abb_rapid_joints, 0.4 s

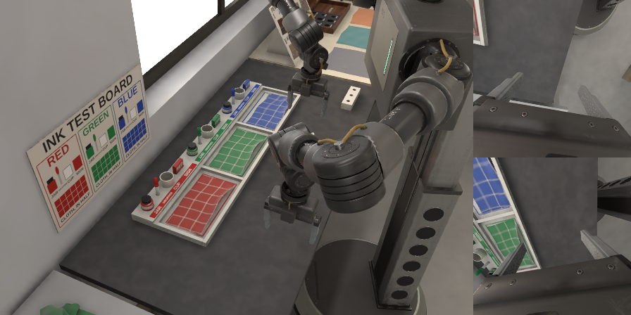R joints 97 14 -132 144 -58 -27 140, 289 -187 202, 0 0 -100, -94 35 0, 109. L joints 96 58 -124 131 -65 -16 48, 355 364 202, 0 0 -100, -94 35 0, 109. Torso joints 875. Base. Camera 437 1112 1075, 5 -76 -65, -100 -7 0
T_ROB_R: MoveAbsJ [96.5,13.6,-132.1,143.9,-58.0,-27.3,140.3], vmax, fine, tool0;
T_ROB_R: g_MoveTo 108.5;
T_ROB_L: MoveAbsJ [96.0,57.7,-123.9,130.9,-65.3,-16.0,48.4], vmax, fine, tool0;
T_ROB_L: g_MoveTo 108.8;
Set_torso [875.3];
Set_base [0.0,0.0,0.0];

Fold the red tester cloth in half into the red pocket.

T_ROB_R: MoveAbsJ [96.6,13.6,-132.1,143.8,-58.0,-27.0,140.3], vmax, fine, tool0;
T_ROB_L: MoveAbsJ [96.0,57.7,-123.9,130.6,-65.3,-15.7,48.1], vmax, fine, tool0;
